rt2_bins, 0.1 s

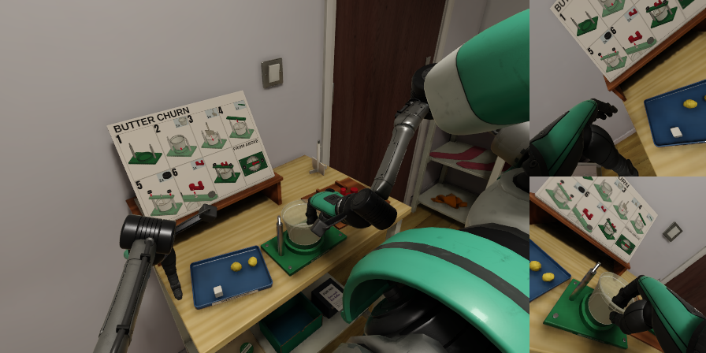R 416 4 103, 30 -6 -95, 94 -17 30, 0, tips 15 39 124, 24 52 125, 6 55 125, -10 43 56, -22 41 51. L 491 358 126, 0 0 -100, -100 -1 0, 96, tips 15 12 123, 21 -106 124, 4 -106 125, -13 -107 122, -28 -104 102. Base. Camera 16 407 601, 71 -47 -52, -59 -80 -8

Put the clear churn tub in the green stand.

0 128 128 128 128 128 128 255 128 128 128 128 128 128 128 128 128 128 128 128 128 128 128 128 128 128 128 128 128 0 128 128 128 128 128 128 128 128 128 128 128 128 128 128 128 128 128 128
